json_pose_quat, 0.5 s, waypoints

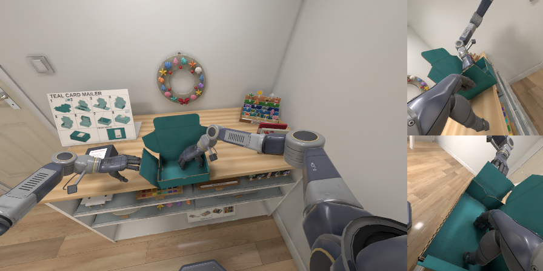R 541 -17 838, 0 2 -100, 5 100 2, 67, tips 15 5 124, 21 87 126, 4 87 126, -13 88 121, -27 90 109. L 505 237 882, 7 -42 -90, -12 90 -43, 86, tips 15 3 125, 21 -97 126, 4 -98 125, -13 -101 122, -28 -101 104. Base. Camera 112 -11 1430, 74 -11 -67, -15 -99 0
{"right": {"position": [0.541, -0.017, 0.838], "rotation": [0.001, 0.025, 1.000, 0.011], "gripper": 0.067, "thumb": [0.015, 0.005, 0.124], "index": [0.021, 0.087, 0.126], "middle": [0.004, 0.087, 0.126], "ring": [-0.013, 0.088, 0.121], "little": [-0.027, 0.090, 0.109]}, "left": {"position": [0.505, 0.237, 0.882], "rotation": [0.024, -0.065, 0.974, -0.217], "gripper": 0.086, "thumb": [0.015, 0.003, 0.125], "index": [0.021, -0.097, 0.126], "middle": [0.004, -0.098, 0.125], "ring": [-0.013, -0.101, 0.122], "little": [-0.028, -0.101, 0.104]}, "base": [0.000, 0.000, 0.000]}

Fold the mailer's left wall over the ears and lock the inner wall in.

{"right": {"position": [0.541, -0.017, 0.826], "rotation": [0.000, 0.022, 0.999, 0.025], "gripper": 0.052, "thumb": [0.013, 0.015, 0.125], "middle": [0.004, 0.088, 0.126]}, "left": {"position": [0.544, 0.208, 0.912], "rotation": [0.073, -0.001, 0.974, -0.215], "gripper": 0.061, "thumb": [0.015, -0.014, 0.124], "index": [0.021, -0.083, 0.125], "middle": [0.004, -0.085, 0.125], "ring": [-0.012, -0.082, 0.122], "little": [-0.028, -0.084, 0.109]}}
